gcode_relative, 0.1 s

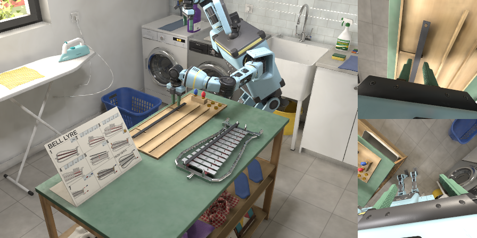R 361 -238 385, 0 0 -100, 0 -100 0, 110. L 601 237 64, 0 0 -100, -58 82 -1, 29. Base. Camera 1207 2139 1145, -27 -81 -51, -95 31 0

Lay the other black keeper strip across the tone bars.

T2 G91 G1 X5.8 Y3.9 Z-4.4
